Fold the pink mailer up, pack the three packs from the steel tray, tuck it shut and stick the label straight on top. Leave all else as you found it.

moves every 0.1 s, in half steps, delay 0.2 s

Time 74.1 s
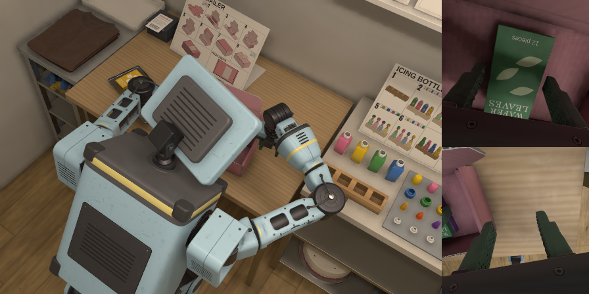C554 R569827479503600507589500454051e600787407 L528854503504599509590500457072e453802522

L441428525
L413460544e413478529
L393484556e387490528
L384494560e377500521
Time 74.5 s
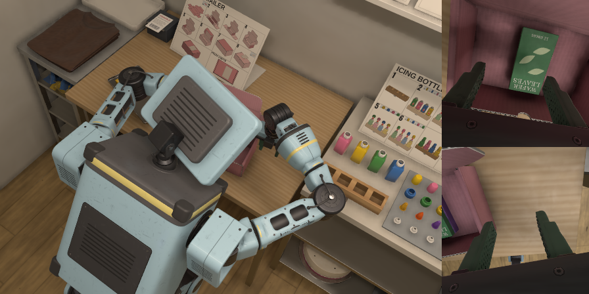C554 R569827479503600507589500454051e600787407 L519836507505599510590500457072e447794525

L384496560e370502510
L387502564498502501500e377502500
L394502572500504500500e381502491
L400508581501510502500e391504483
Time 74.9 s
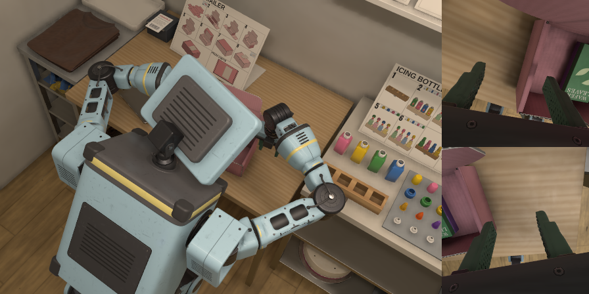C554 R569826479503600507589500454051e600787407 L494834519505599510590499457072e421793530

L409508589501516502500e402502478
L412514594500516500500e414500475
L413514596500516500500
L413512596500518500500
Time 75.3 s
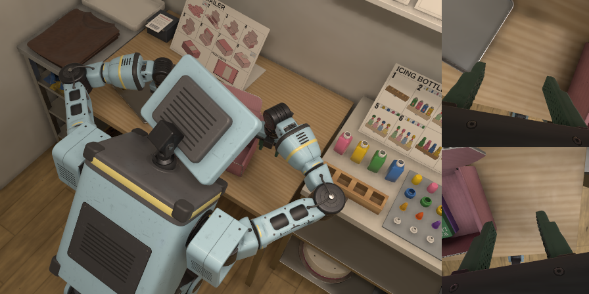C554 R569827479503600507589500454051e600787407 L473836537506599509586500449072e397793526

L412512594500518500500
L415512595500518500500
L413514596502518501500
L413514596502516501500
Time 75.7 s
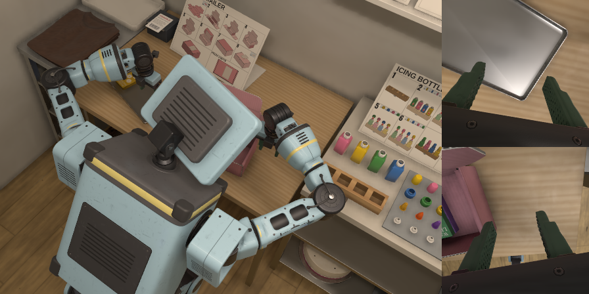C554 R569826479503600507589500454051e600787407 L454839558507599508579499438072e382794520

L413512596502516499503e490496495
L414512598502518499500e506494505
L420510592502516499496
L451508556502510501500
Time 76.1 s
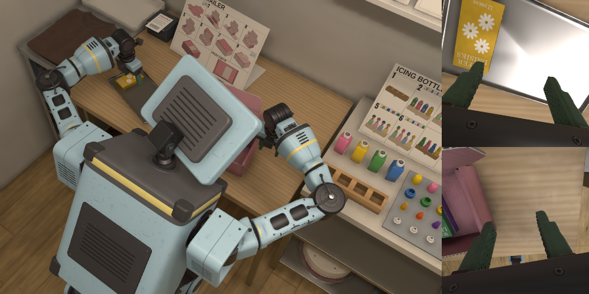C554 R569826479503600507589500454051e600787407 L434841578508599507570499429075e378794518

L485502519
L502500501501502502506
L504500499500500500500
hold
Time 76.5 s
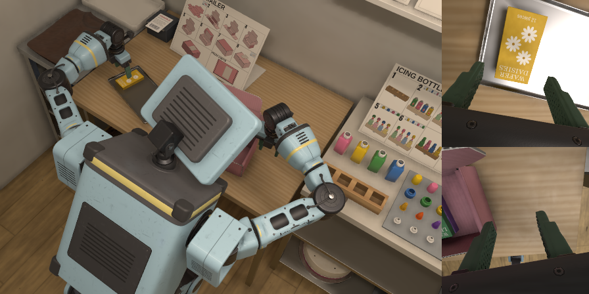C554 R569827479503600507589500454051e600787407 L425843588508599507566500424075e380794519

hold
hold
L518536513
L530570525
L524580520
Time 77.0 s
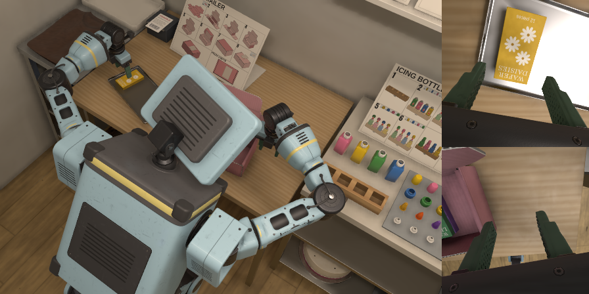C554 R569827479503600507589500454051e600787407 L425843588508599507566500425071e380794519

L509564510500502500477
L501534502
L500510500
hold
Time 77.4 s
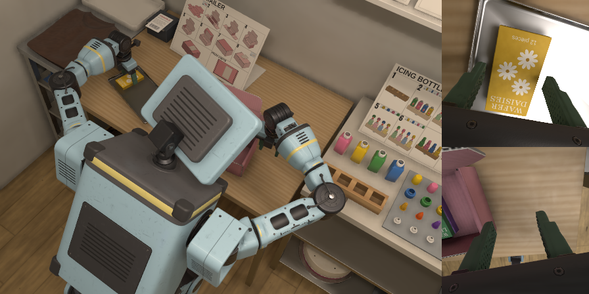C554 R569827479503600507589500454051e600787407 L430858592508599506565500424069e387800522

L503494495
L517454479
L534416459500498500500e479470492
L553424433500492500500e479468493
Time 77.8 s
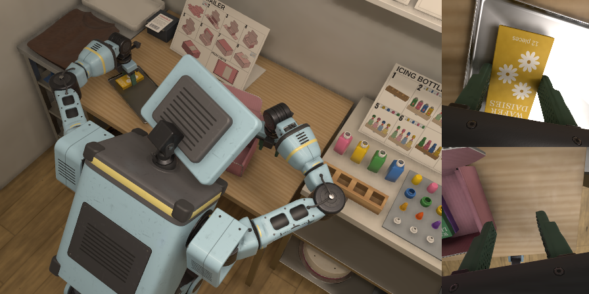C554 R569827479503600507589500454051e600787407 L430859591508599506565500424056e386800522

L570454411498484501500
L576474401498482501500
L581478398498482501500
L583480397498482501500
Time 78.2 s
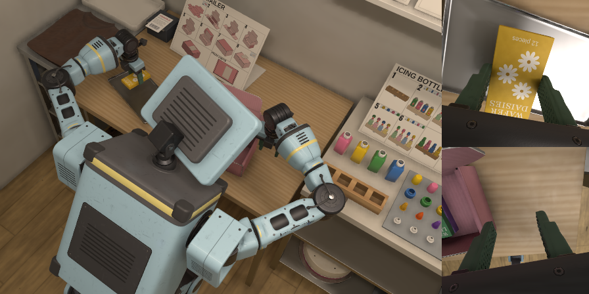C554 R569827479503600507589500454051e600787407 L441845578507599508570500428056e382795520

L583482397498480499500
L583482397498480499500e540494518
L583482397498482501500e554492522
L583480397500482500500e565494523
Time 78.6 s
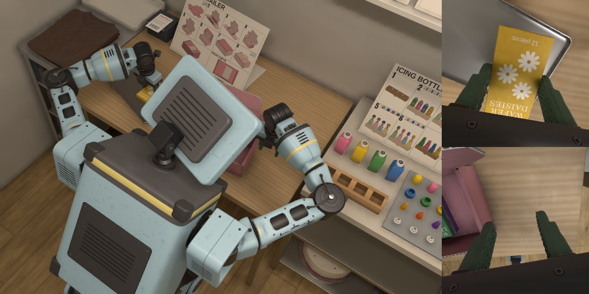C554 R569827479503600507589500454051e600787407 L459840556506599509579500439056e385795522

L585482397500482500500e578496524
L586484402500482500500e588496523
L592488409498486501500e606496520
L602494421498492501500e616496512
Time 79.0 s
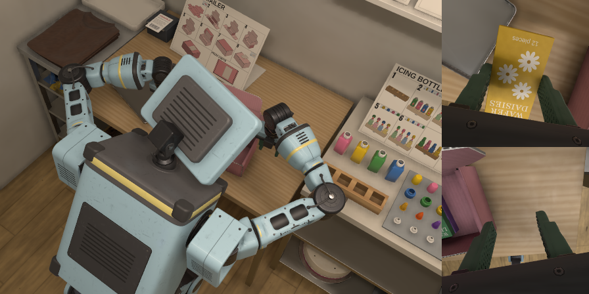C554 R569826479503600507589500454051e600787407 L477836534505599510587500450056e398794527

L611500431e626498503
L617504437e627500493
L618506441e626500483
L619506443501500498500e623500473
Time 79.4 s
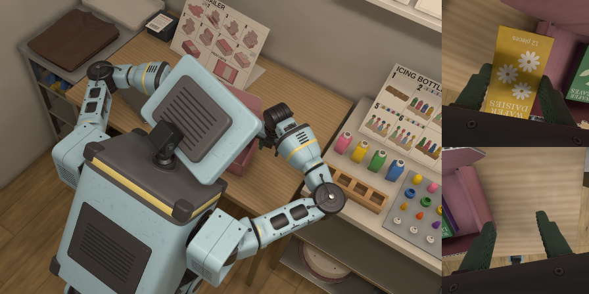C554 R569826479504600507589500454051e600787407 L499834517504599509590501456056e423793529

L609506446501500498490e613498466
L570500467
L524500491
hold
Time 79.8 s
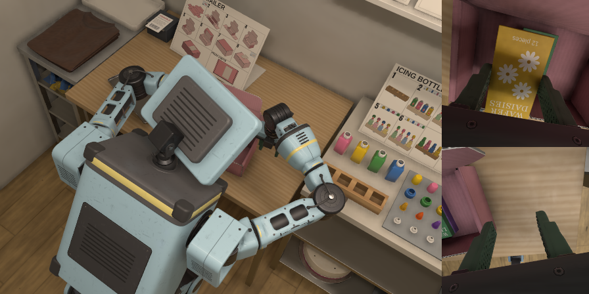C554 R569827479503600506589500454051e600787407 L524836504504600509590501456056e450793524

hold
hold
hold
L503544497
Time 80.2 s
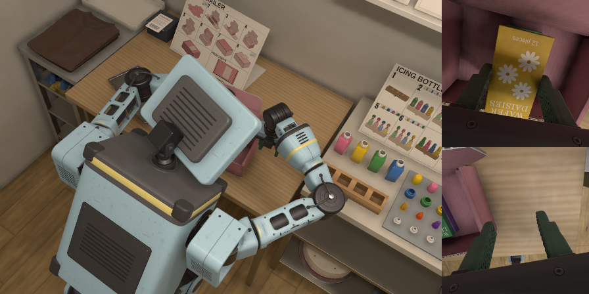C554 R569827479503600507589500454051e600787407 L527836503505599509590500456056e453792523

L509584495
L507584496
L504556499500500500516
L500528500
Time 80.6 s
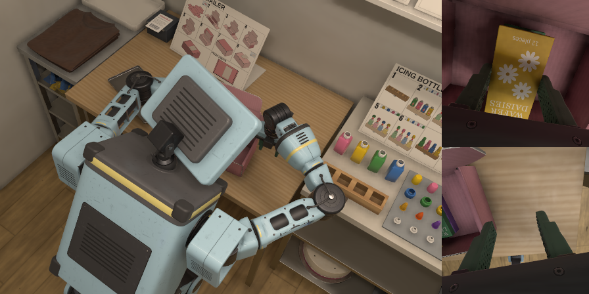C554 R569827479503600507589500454051e600787407 L528845503504599509590500456056e453798522

hold
hold
L500492500
L494450500e495468506
